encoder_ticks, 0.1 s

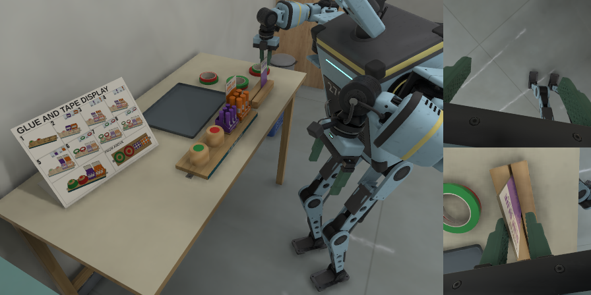R joints 110 126 -85 135 93 -95 -38, 174 -519 159, -3 -1 -100, -73 68 2, 22. L joints 125 73 -78 125 99 -102 -134, 395 341 286, 20 1 -98, -12 -99 -3, 110. Torso joints 457. Base. Camera 779 807 833, -21 -74 -64, -96 29 -3
3305,3485,1076,3590,3108,965,1619,22,3466,2877,1163,3469,3175,888,524,110,457,0,0,2048

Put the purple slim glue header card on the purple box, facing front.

3305,3485,1075,3590,3108,966,1619,21,3466,2877,1163,3469,3175,888,524,110,457,0,0,2048
